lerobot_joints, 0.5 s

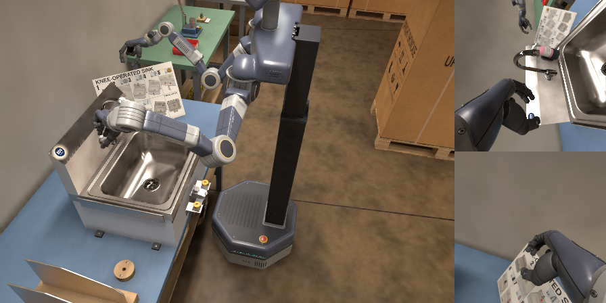R joints -22 54 24 79 3 -73 6, 682 -52 1119, 29 45 -85, 95 -5 30, 35, tips 15 22 124, 24 71 125, 7 72 125, -10 40 66, -21 39 59. L joints 83 82 -41 64 101 -94 -90, 459 561 1214, 54 20 -82, -47 88 -10, 37, tips 15 -21 124, 24 -73 125, 6 -73 125, -10 -41 66, -22 -39 60. Torso joints 628. Base. Camera -91 1251 1927, 16 -71 -69, -97 -23 2
{"right_j1.pos": -22.2, "right_j2.pos": 53.8, "right_j3.pos": 23.9, "right_j4.pos": 79.2, "right_j5.pos": 2.9, "right_j6.pos": -73.2, "right_j7.pos": 5.8, "right_grip.pos": 36, "right_thumb_x.pos": 14.6, "right_thumb_y.pos": 22.0, "right_thumb_z.pos": 124.2, "right_index_x.pos": 23.6, "right_index_y.pos": 71.5, "right_index_z.pos": 125.0, "right_middle_x.pos": 6.6, "right_middle_y.pos": 71.8, "right_middle_z.pos": 125.3, "right_ring_x.pos": -9.8, "right_ring_y.pos": 40.1, "right_ring_z.pos": 66.1, "right_little_x.pos": -21.4, "right_little_y.pos": 39.4, "right_little_z.pos": 59.2, "left_j1.pos": 83.2, "left_j2.pos": 81.9, "left_j3.pos": -41.3, "left_j4.pos": 64.0, "left_j5.pos": 100.8, "left_j6.pos": -93.5, "left_j7.pos": -89.7, "left_grip.pos": 39, "left_thumb_x.pos": 15.3, "left_thumb_y.pos": -20.6, "left_thumb_z.pos": 124.0, "left_index_x.pos": 23.9, "left_index_y.pos": -72.9, "left_index_z.pos": 125.2, "left_middle_x.pos": 6.3, "left_middle_y.pos": -72.8, "left_middle_z.pos": 125.0, "left_ring_x.pos": -10.1, "left_ring_y.pos": -40.6, "left_ring_z.pos": 66.3, "left_little_x.pos": -21.6, "left_little_y.pos": -38.8, "left_little_z.pos": 59.7, "t1.pos": 628.4, "forward.pos": 0.0, "left.pos": 0.0, "turn_left.pos": 0.0}

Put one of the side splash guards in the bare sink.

{"right_j1.pos": -17.6, "right_j2.pos": 58.1, "right_j3.pos": 29.0, "right_j4.pos": 69.3, "right_j5.pos": -3.7, "right_j6.pos": -73.9, "right_j7.pos": 19.7, "right_grip.pos": 36, "right_thumb_x.pos": 14.8, "right_thumb_y.pos": 22.2, "right_thumb_z.pos": 124.3, "right_index_x.pos": 23.7, "right_index_y.pos": 71.6, "right_index_z.pos": 125.0, "right_middle_x.pos": 6.6, "right_middle_y.pos": 72.0, "right_middle_z.pos": 125.4, "right_ring_x.pos": -9.9, "right_ring_y.pos": 40.2, "right_ring_z.pos": 66.6, "right_little_x.pos": -21.2, "right_little_y.pos": 39.4, "right_little_z.pos": 59.2, "left_j1.pos": 83.2, "left_j2.pos": 81.9, "left_j3.pos": -41.3, "left_j4.pos": 64.0, "left_j5.pos": 100.8, "left_j6.pos": -93.5, "left_j7.pos": -89.7, "left_grip.pos": 39, "left_thumb_x.pos": 15.5, "left_thumb_y.pos": -20.1, "left_thumb_z.pos": 124.1, "left_index_x.pos": 24.5, "left_index_y.pos": -73.2, "left_index_z.pos": 125.1, "left_middle_x.pos": 6.3, "left_middle_y.pos": -72.9, "left_middle_z.pos": 124.9, "left_ring_x.pos": -10.2, "left_ring_y.pos": -40.7, "left_ring_z.pos": 66.1, "left_little_x.pos": -21.4, "left_little_y.pos": -38.7, "left_little_z.pos": 59.8, "t1.pos": 628.4, "forward.pos": 0.0, "left.pos": 0.0, "turn_left.pos": 0.0}
